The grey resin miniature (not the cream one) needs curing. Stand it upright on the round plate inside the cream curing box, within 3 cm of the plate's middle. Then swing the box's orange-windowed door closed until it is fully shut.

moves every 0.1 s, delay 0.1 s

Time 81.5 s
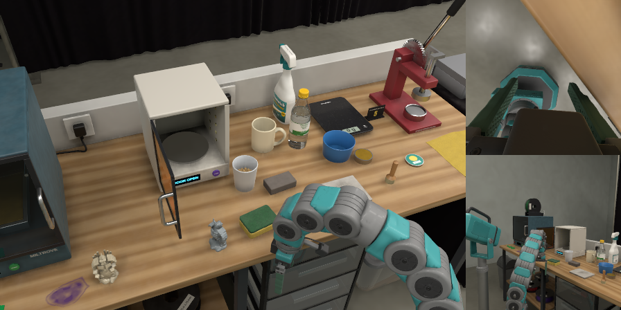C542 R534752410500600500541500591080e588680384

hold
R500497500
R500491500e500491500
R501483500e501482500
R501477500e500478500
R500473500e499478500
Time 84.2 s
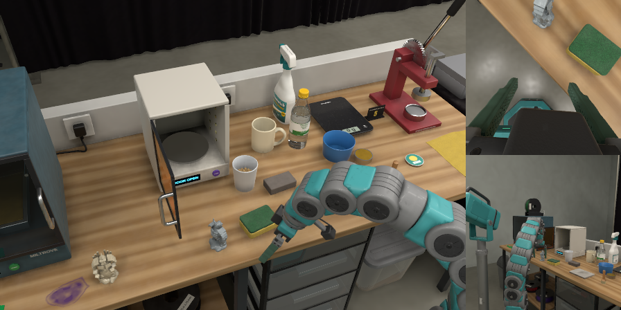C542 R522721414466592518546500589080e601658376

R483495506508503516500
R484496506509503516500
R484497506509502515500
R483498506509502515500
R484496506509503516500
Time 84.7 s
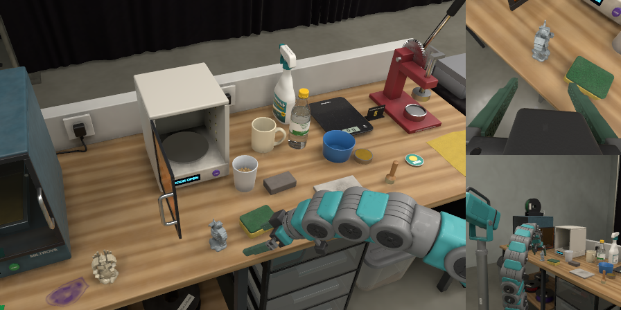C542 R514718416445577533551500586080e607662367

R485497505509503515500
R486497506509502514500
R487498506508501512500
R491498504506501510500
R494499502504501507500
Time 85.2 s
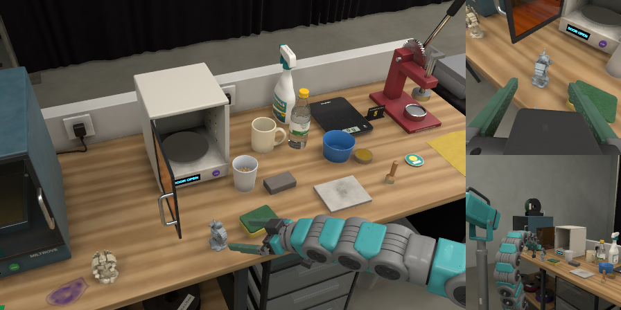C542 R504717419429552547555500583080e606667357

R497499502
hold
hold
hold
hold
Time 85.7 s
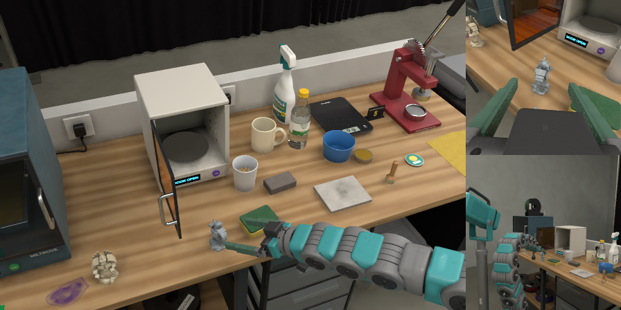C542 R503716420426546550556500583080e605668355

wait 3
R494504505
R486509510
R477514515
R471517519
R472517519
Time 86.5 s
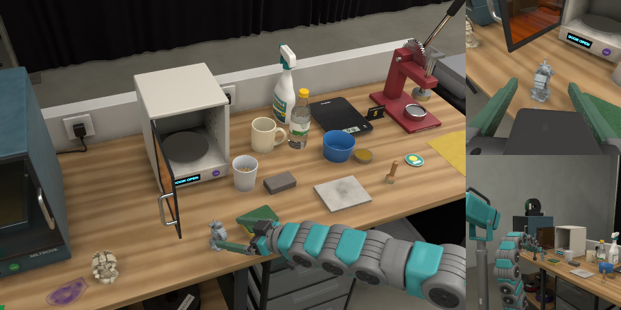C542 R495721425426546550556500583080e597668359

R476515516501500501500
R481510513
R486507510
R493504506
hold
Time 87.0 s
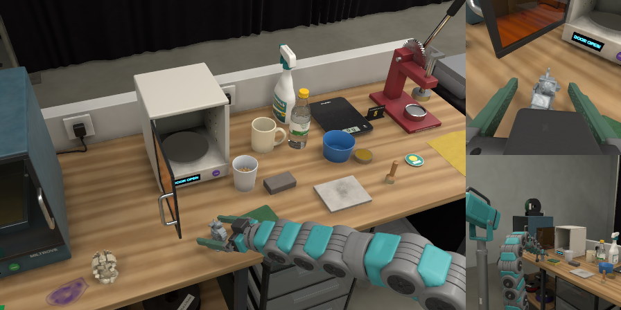C542 R484728432426546550556500583080e582670366

hold
R500498501500500500496
R500499501
hold
hold
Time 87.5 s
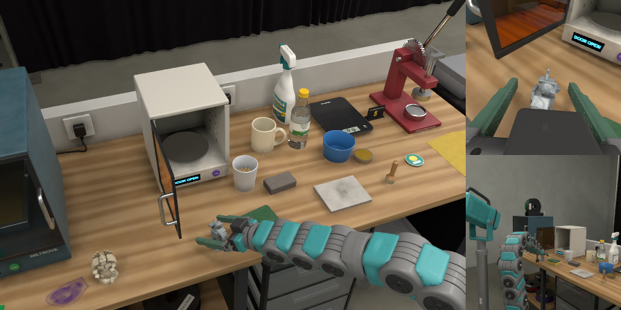C542 R484728432426545550556500583076e581670367

R501499500500500501496
hold
R500499501500500500496
R500500501
R501500500500500500496
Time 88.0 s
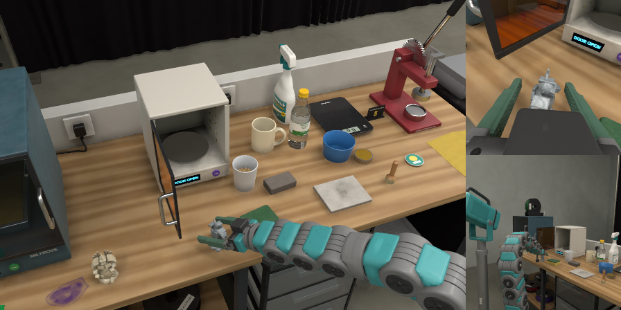C542 R484728432426545550556500583068e582670367

hold
R500499501500500500496
hold
R501500501500500500496
hold
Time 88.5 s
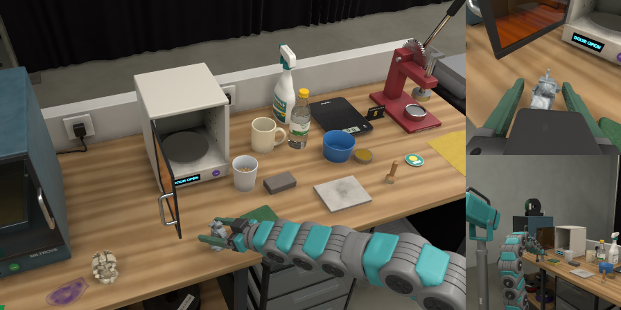C542 R484728432426545550556500583056e581670367

R500499500500500500496
R500499500
R501500501500500500496
R501500501
R500499500499500500496
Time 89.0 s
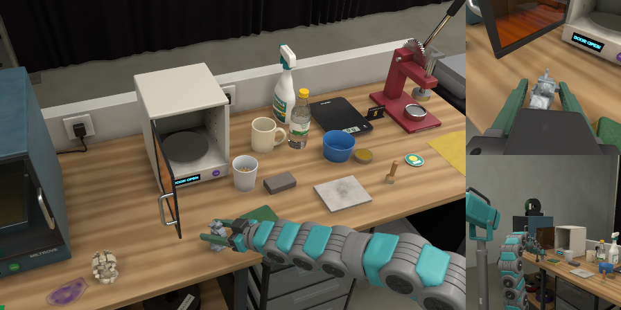C542 R484728432426545550556499583048e581670366

R500499500
R501500501500500500496
R501500501
R500499500500500500496
hold
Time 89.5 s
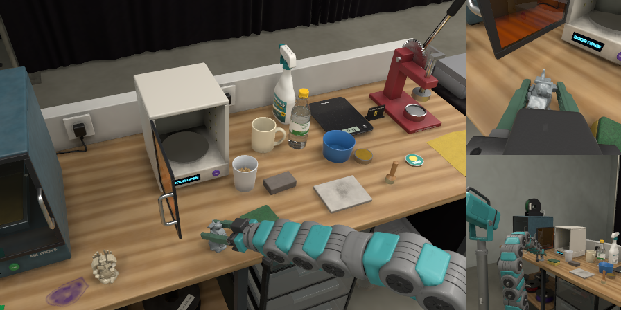C542 R484728432426545550556500583039e582670367

R501500501
R501500501
R501499501500500500496
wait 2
R500500500
hold
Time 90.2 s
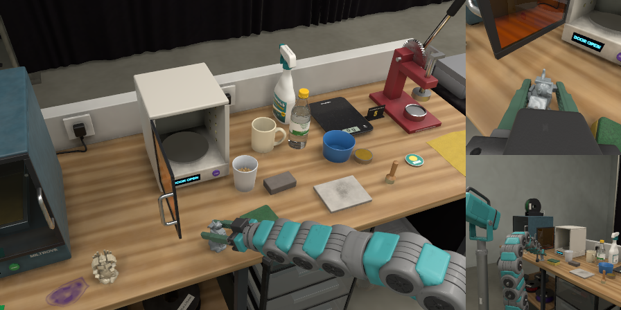C542 R484728432426545550556500583039e582670367

hold
R501499500
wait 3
R500493502500501501500
R500485505500502501500
R500476510500503500500
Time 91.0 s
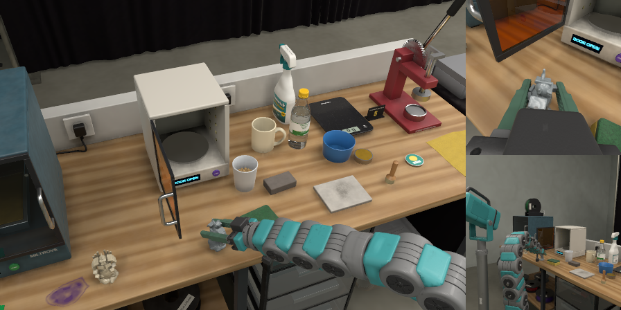C542 R483726432426545551557500582039e582670366

R499471516500505500500
R497469525500508500500
R497472533500510500500
R496479540501512501500
R496487545501514501500
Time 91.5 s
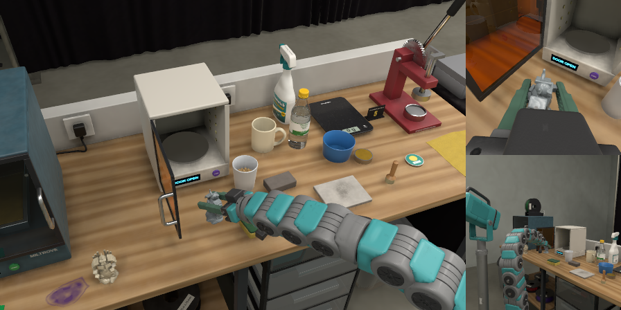C542 R482710446434546560567500574039e577665368

R495491548501515501500
R496495549501515501500
R496494546501514501500
R497495540501513501500
R498497530501510500500
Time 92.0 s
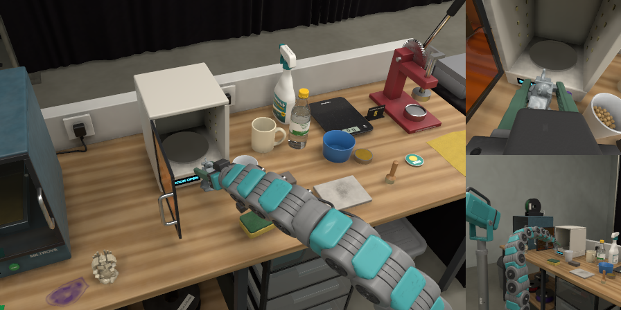C542 R479706471453546575585500553039e557668374

R500498520501506500500
R501499510501503501500
R501498503
hold
hold
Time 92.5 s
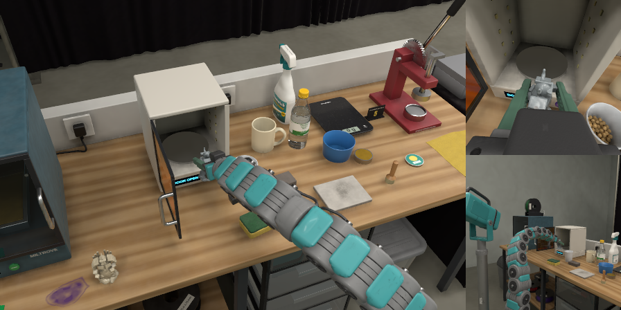C542 R479706479459545579589500546039e549671378

hold
hold
R501498500
hold
hold
R502499500
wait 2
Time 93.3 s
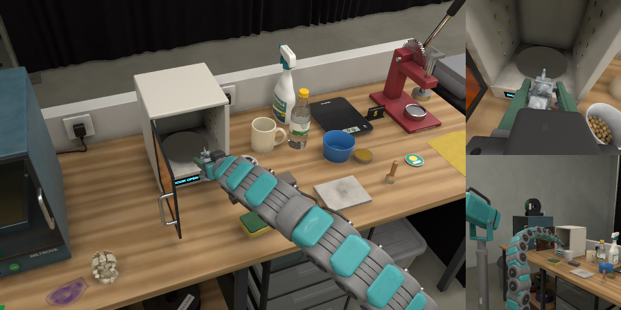C542 R479705478459545579589500546039e549671378

R497499508
R493500516
R488501526
R485502534500500500500
R483502538
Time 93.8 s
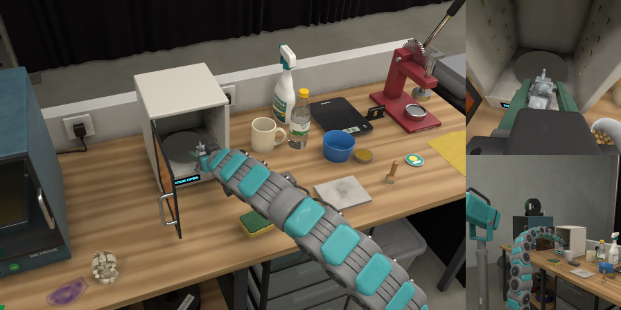C542 R474705487459546579589500546039e546673385

R482502538
R482501538501499501500
R483502538
R483502535
R485504531
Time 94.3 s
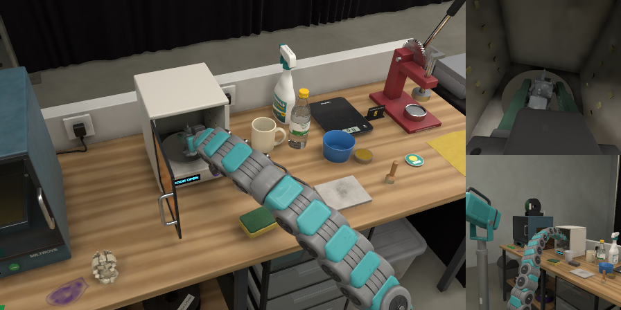C542 R464707508459547579589500546039e537681409

R491508519
R497508507
R500505501
R501502500
hold
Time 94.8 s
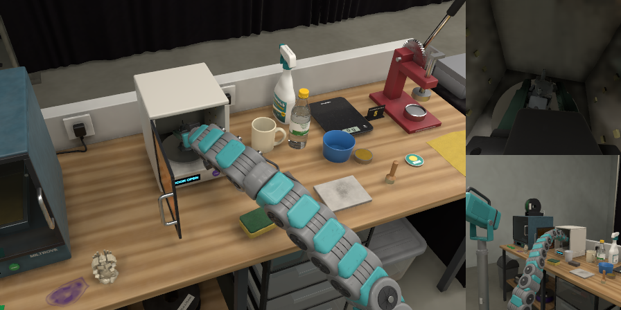C542 R460710515459545579589500546039e533688418

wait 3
R501499500500500500540
R501499500500500500540
R501499500500500500540
R501499499500500500540
R501499499500500500540
R500499499500500500534
hold
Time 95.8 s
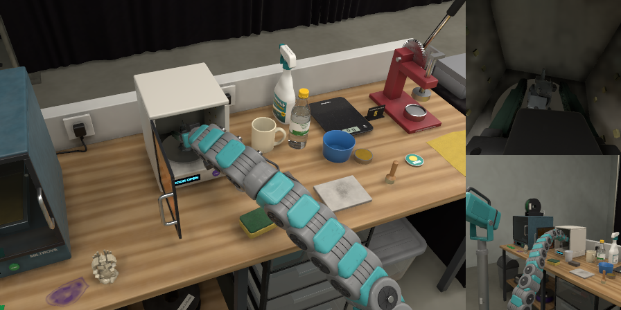C542 R460710515459546579589500546055e533688418

hold
R501499500
hold
R503498496
R507497489
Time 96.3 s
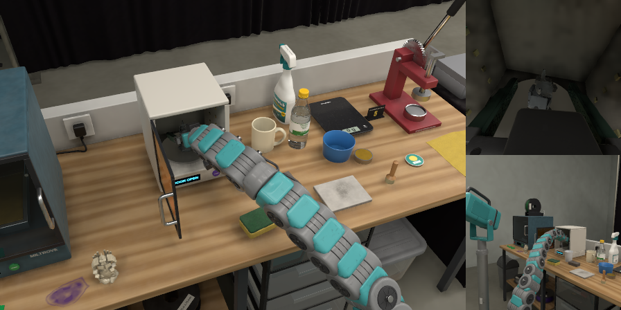C542 R460710515459546579589500546080e533688419

R511495480
R514491471
R517491466
R520490463
R515491470
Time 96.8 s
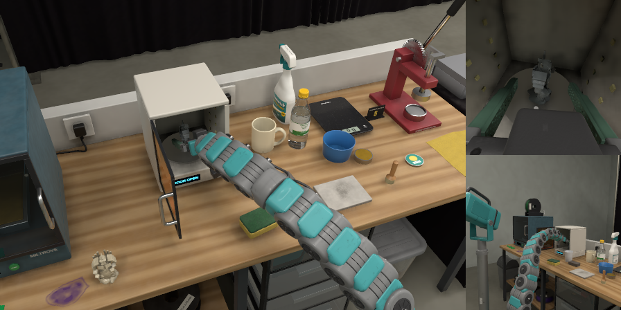C542 R465709505458545579588500547080e539680404

R507495486e507491491
Re503495504
R500500501
Re503498505
R503498496500500500460
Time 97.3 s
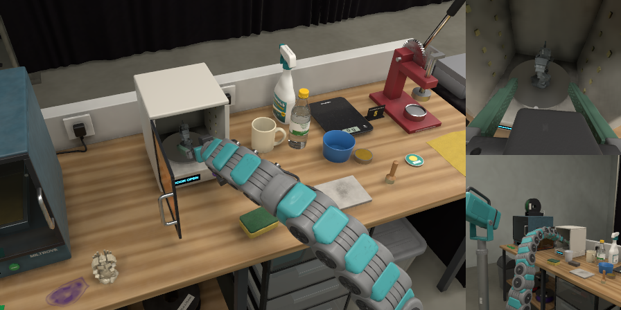C542 R470706496459545579589500546080e543675397

R509495479500500500460
R516488461500500500460
R516487450500499500500
R512491449499499499460
R508493448498498499460
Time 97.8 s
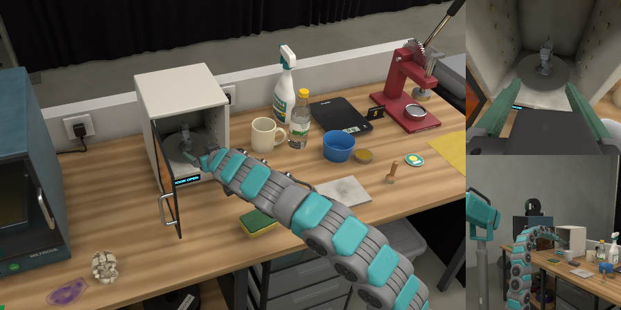C542 R475703481457544579588500547067e550670384

R507493448498498499460
R508493447499498499460
R507494447499498499460
R505493447e517495464
R503494447499498499500e517497466
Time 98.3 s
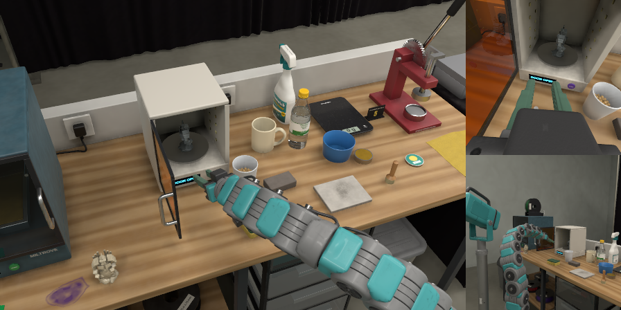C542 R479699451454544577586500551022e560666360

R501494447499497500500e515499465
R497496448498497500500e511501467
R490498449498496499500e505502473
R481499451499495499500e500501481
R469500460499496499500e486502490
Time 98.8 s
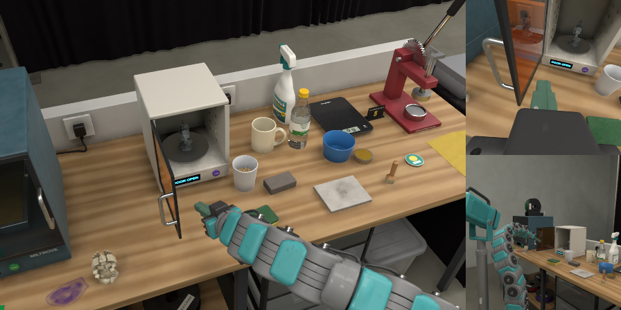C542 R478696422450545574583500556000e567666341

R459501471499497499500e471505496
R452500483e462507502
R455500492
R465500497500499501500
R477499499
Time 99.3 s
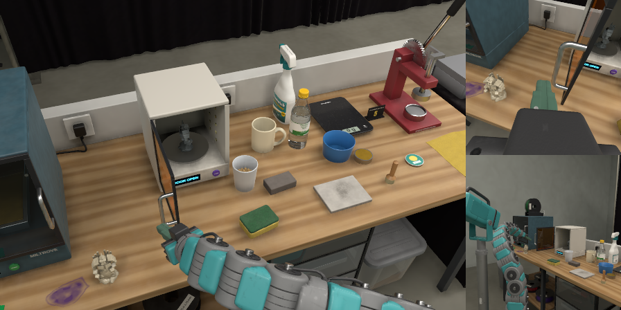C542 R456696407448546572581499559000e551669339

R490500501
hold
hold
hold
R497499507
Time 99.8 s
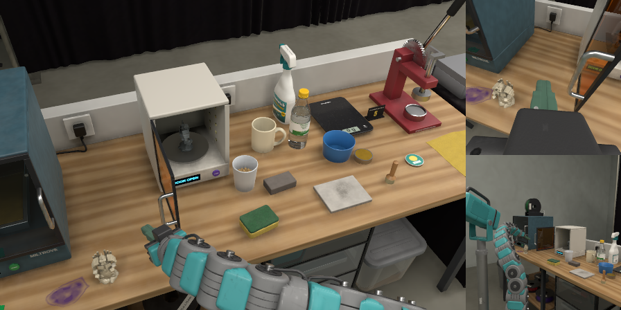C542 R450696407447546572580500559000e546671341

R494499516
R491499527
R490499533
R497500534501499501500
R508500531
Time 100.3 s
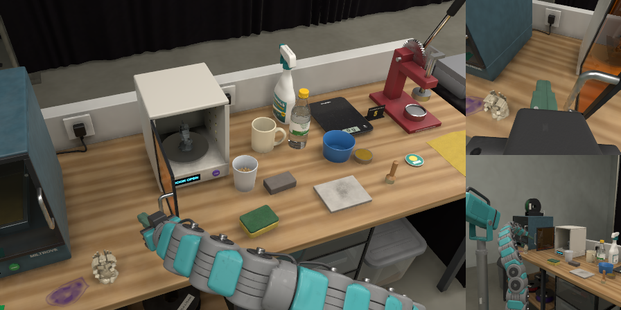C542 R446696417447546571580500559000e541671349

R519498523
R526499515
R533499513500501500500
R537498513499502500500
R538499515499503500500
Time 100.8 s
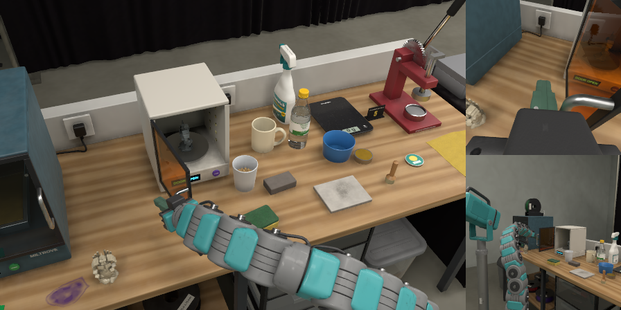C542 R456696429446545572580500560000e550668354

R538500518500504500500
R536498522500505499500
R533500526500505499500
R529499528500504500500
R526499528499504500500
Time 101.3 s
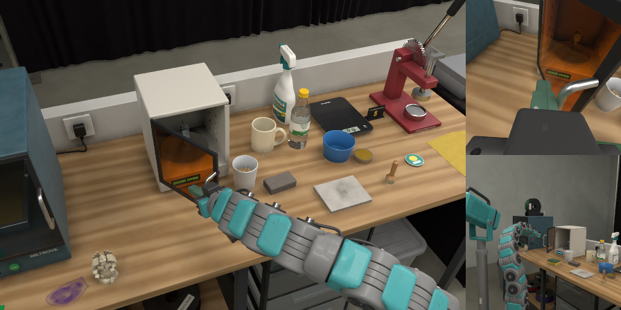C542 R476696441451545575584500554000e562665356

R522499529500504500500
R517499529500504500500
R513500527500504500500
R511500525500503500500
R508499523501502500500
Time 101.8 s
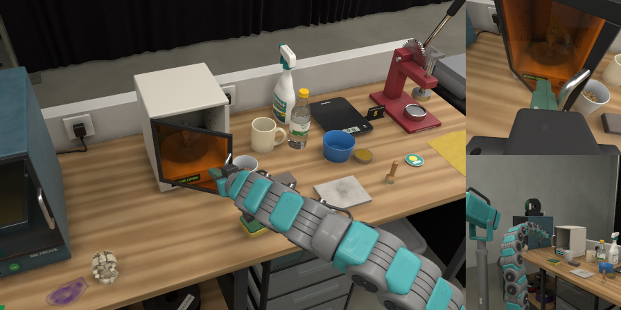C542 R486696455456546577587501549000e565663364

R506498522501502500500
R504499519500502500500
R503499518500502500500
R502499517
R502500516500501501500
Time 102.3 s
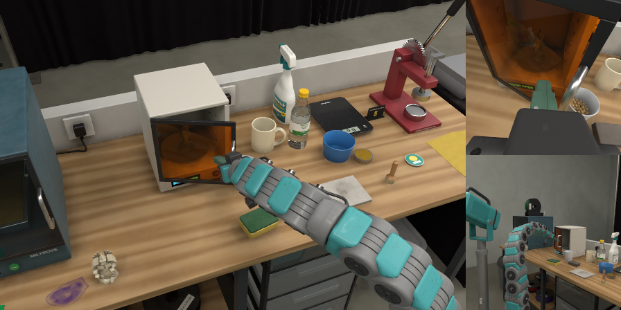C542 R489696468460546579589500545000e563664372

R502500515
R501499514501501500500
R501499513
R500499512
R500499512
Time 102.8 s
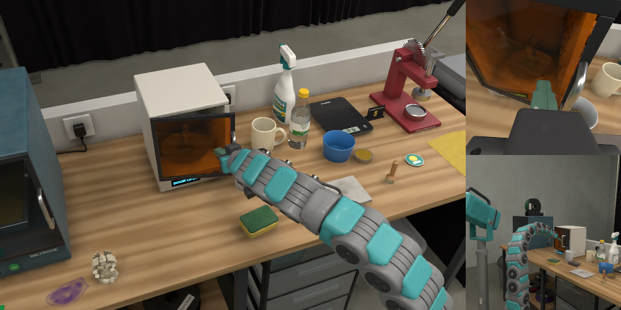C542 R489696476461545580590500544000e561664378

R499499512
R499499511
R498499511
R498499510
R499500509
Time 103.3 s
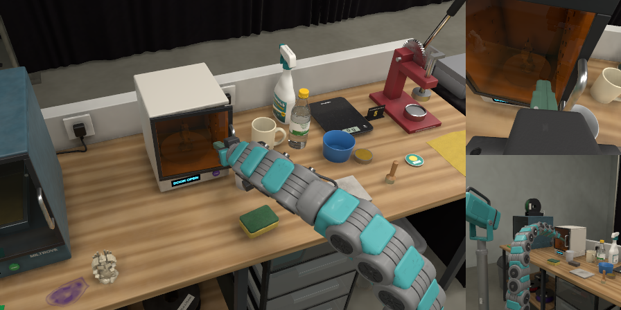C542 R488696483461545580590500544000e560665384

R501499505
hold
hold
hold
R502499492
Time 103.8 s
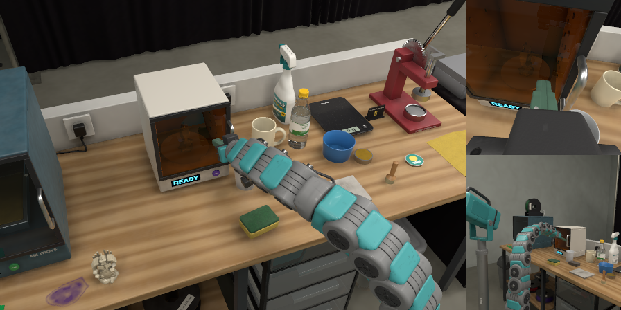C542 R487696485461545580590500544000e559665386

R504498482500500500540
R507495470500500500540e511495476
R508494461499500500540
R510493459499500500540
R511494461499500500540
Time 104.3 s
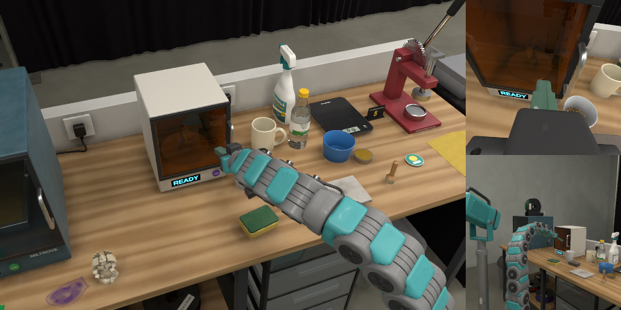C542 R490695472461545580590500544000e563664375

R508496469499500500540
R505496479499501500540
R503498490499501499540
R502500498499500499540
R501500501499500500537
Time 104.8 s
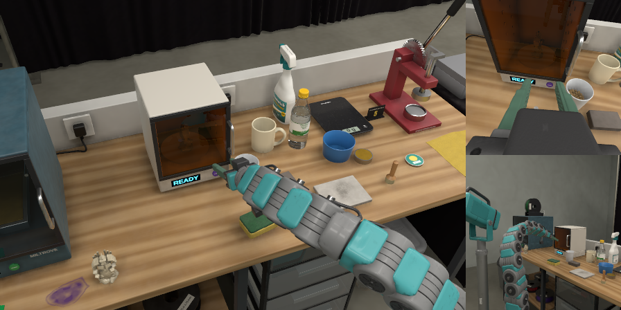C542 R494693458461545581590500543043e568662363

hold
R501500501500500500500
hold
hold
hold
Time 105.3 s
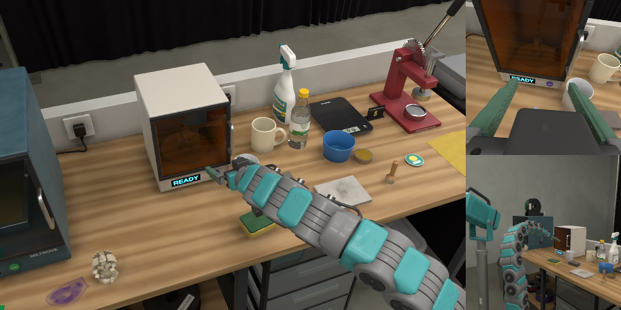C542 R494693458461545580590500544080e568662363

hold
hold
hold
hold
hold
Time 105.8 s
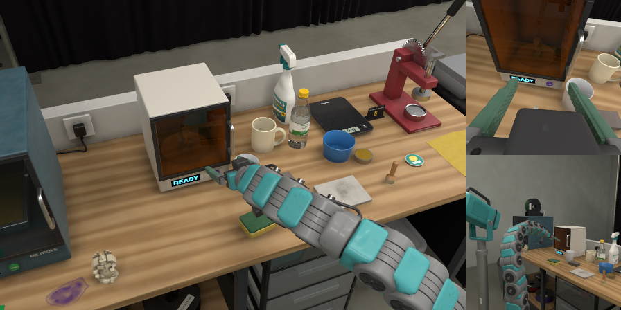C542 R494693458461545580590500544080e568662363

hold
hold
